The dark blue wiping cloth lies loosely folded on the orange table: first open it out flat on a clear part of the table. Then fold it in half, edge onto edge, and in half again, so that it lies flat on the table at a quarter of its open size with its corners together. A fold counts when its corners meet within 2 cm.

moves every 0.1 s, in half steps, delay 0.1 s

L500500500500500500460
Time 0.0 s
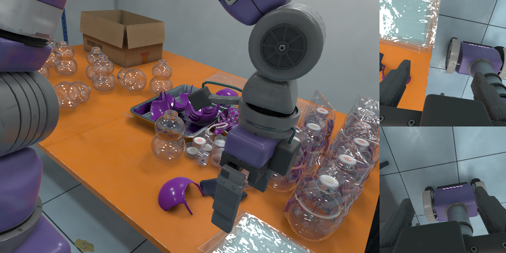C531 R517590222500600500439500421094e454493232 L531571318500600500438500421094e474470342

L501504506500498500460
L502510519499494498460
L504522538500490496500
L510534559501484493500
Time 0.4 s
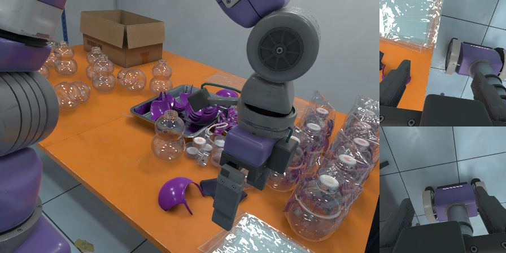C531 R517590222500600500439500421094e454493232 L531574323502600500442501419094e474470342

L511544576501478493500
L514550586500474491500
L515554593500474491500
L513554593500474491460
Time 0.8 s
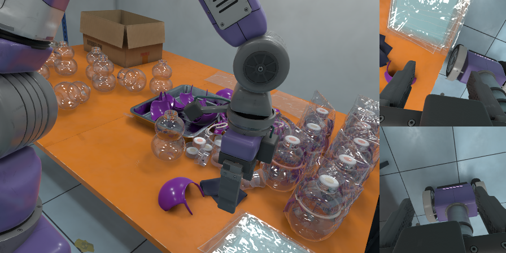C531 R517590222500600500439500421094e454493232 L534585341507600501458504409065e478472344

L513552593500474491460
L513552593500472491473
L515554593499472489500
L515554593501474488500
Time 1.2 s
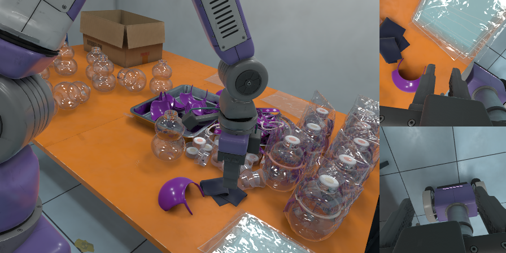C531 R517590222500600500439500421094e454493232 L538598364515599503480506402024e487478348

L514558591502474490500
L513564584500476491500
L511572576501480493500
L508580569500484496500
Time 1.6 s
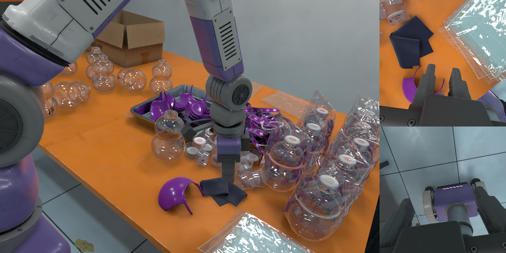C531 R517590222500600500439500421094e454493232 L540613382520598506497507400024e496489358

L507582558500488496500
L508578551500490496500
L506560537500492496500
L502540523501494497500
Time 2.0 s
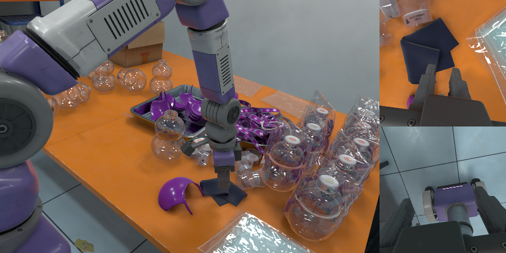C531 R517590222500600500439500421094e454493232 L541628392521597507504506400024e500503369

L501520513
L502506504
hold
hold
hold
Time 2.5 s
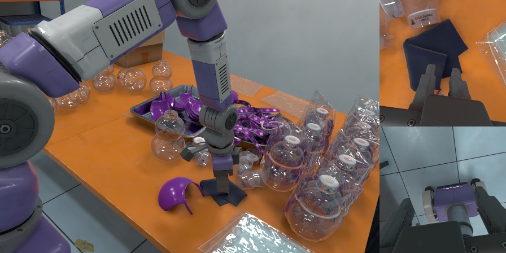C531 R517590222500600500439500421094e454493232 L542630393522597508506507400024e501506370

L500502500
L501508502
L503510501
L502510499
L500510500
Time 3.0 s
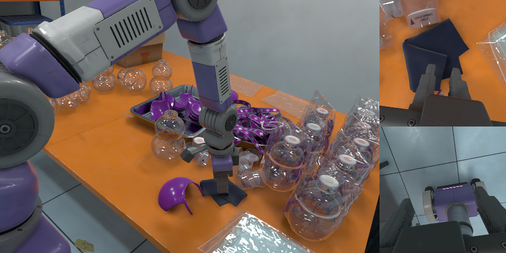C531 R517590222500600500439500421094e454493232 L542632393522597508506507400024e502507371

L501510502
L503510501
L503510501
L501510502
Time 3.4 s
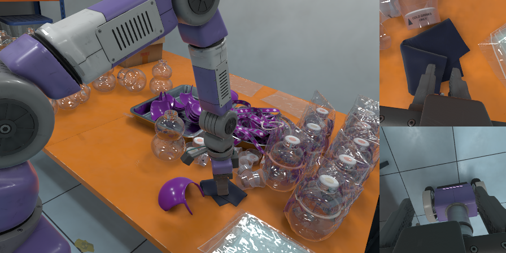C531 R517590222500600500439500421094e454493232 L542634394522597508506507400024e502509372

L501512502
L500512500
L500510500
L500508500
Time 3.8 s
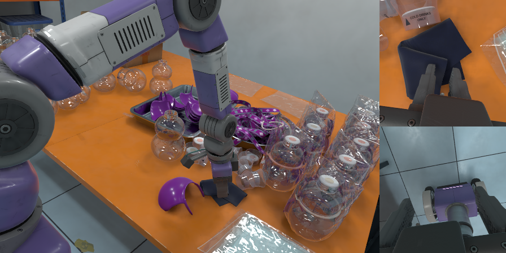C531 R517590222500600500439500421094e454493232 L542636394522597508506507400024e503512372

L500510500
L500512500
L500512500
L500510500
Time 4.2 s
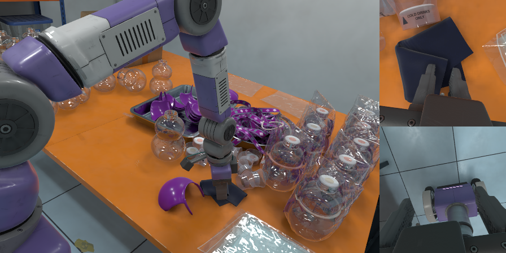C531 R517590222500600500439500421094e454493232 L542639394522597508506507400024e503514373

L500510500
L500500500
hold
hold
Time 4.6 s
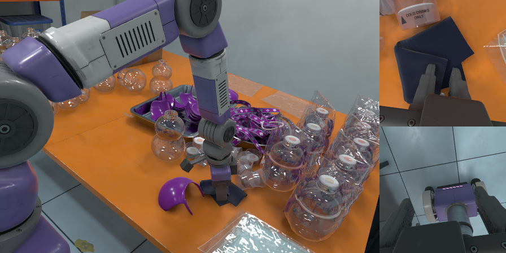C531 R517590222500600500439500421094e454493232 L542639394522597508506507400024e503514373

hold
hold
hold
L501500502500500500490
L501500502500500500490
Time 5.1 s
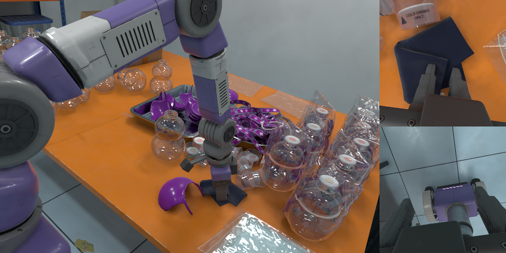C531 R517590222500600500439500421094e454493232 L542639394522597508506507400024e503514373

L501500502500500500490
L499500503500500500483
hold
hold
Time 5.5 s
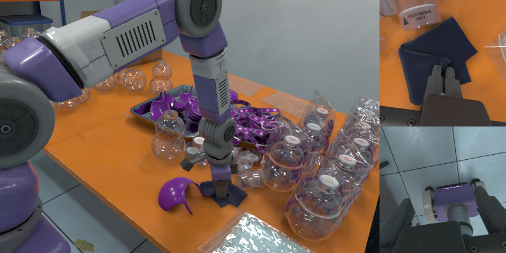C531 R517590222500600500439500421094e454493232 L542639395522597508506507400003e503513373

hold
L498484501
L496466502
L495442503
L491424504
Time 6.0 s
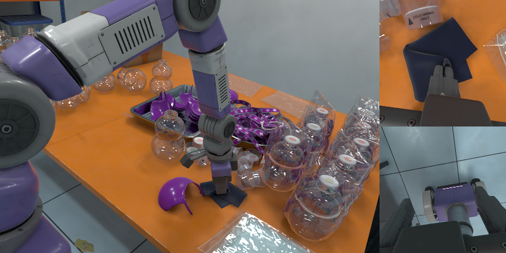C531 R517590222500600500439500421094e454493232 L542634395522597508506507400003e501507371

L485414505498498501500
L477414507498494501500
L468410511497488504500
L457408516496482506500
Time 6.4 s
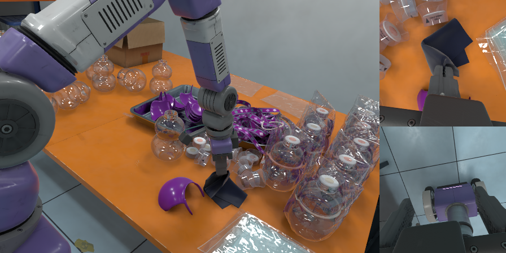C531 R517590222500600500439500421094e454493232 L538615396521597508509507401003e492492366

L450408517497480508500
L446412516497478508500
L436420519495476509500
L426434521493474508500
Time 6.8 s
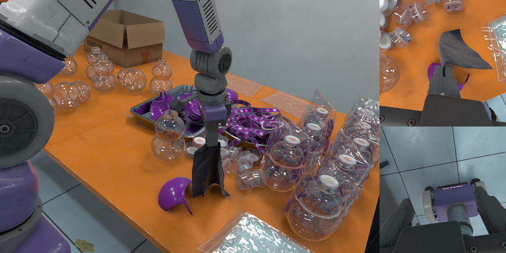C531 R517590222500600500439500421094e454493232 L524593400514599509527505404002e482480358

L418454523493470508500
L415470522493468508500
L411484522491466509500
L405494524491466509500
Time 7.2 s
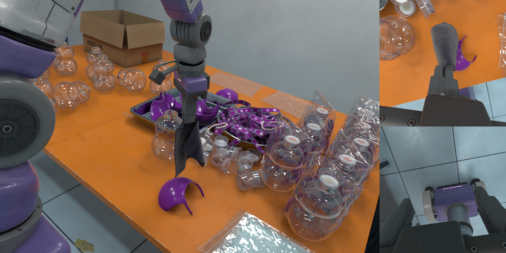C531 R517590222500600500439500421094e454493232 L505585405506600505549501413002e475475355

L407500524491466509500
L412506524491466509500
L411514531494472505500
L407522537498476501500
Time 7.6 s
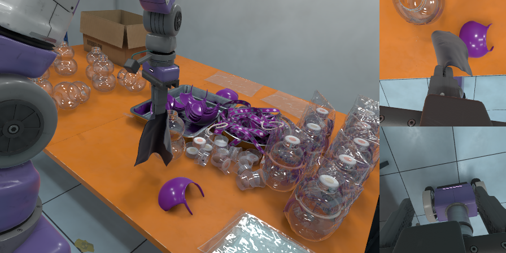C531 R517590222500600500439500421094e454493232 L488586410501600500567499425002e473476358

L409532542500476500500
L413540545501478502500
L419548549501486502500
L424554549
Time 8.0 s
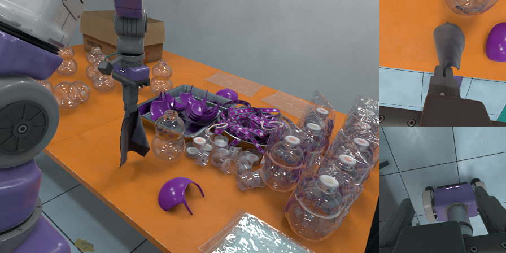C531 R517590222500600500439500421094e454493232 L468593419500600499578500437002e474483369

L426558550
L429562551
L431566550
L433568547
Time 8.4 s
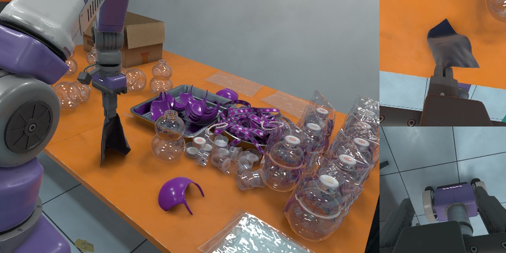C531 R517590222500600500439500421094e454493232 L452607430500600499578499438002e470497384

L435570546e472574557
L437570545e478582552
L441566543e476580544
L445558539e478578537
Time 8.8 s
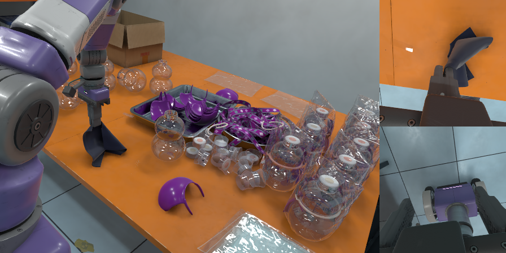C531 R517590222500600500439500421094e454493232 L437622440500600499578499438002e464514395

L451548536e476570529
L458542533e471560522
L458538533e464554517
L460536532e469558514
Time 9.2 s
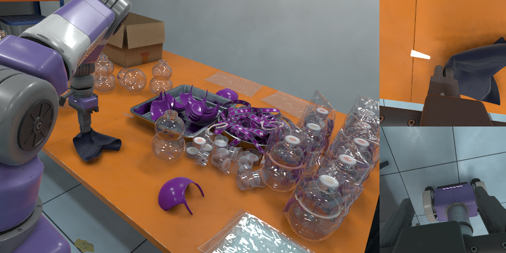C531 R517590222500600500439500421094e454493232 L427633448500600499578500438002e458528401

L467530524e480552509
L477520517500500500520e486540507
L487510510
L494502505
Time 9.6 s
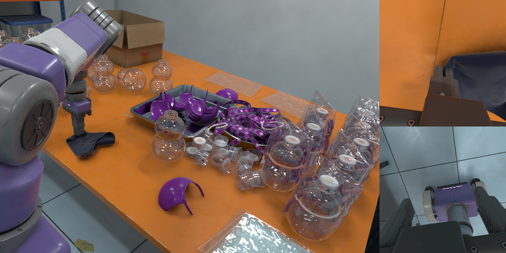C531 R517590222500600500439500421094e454492232 L420638453500600499578499438004e454537402

L498500501
hold
hold
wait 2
L497482504
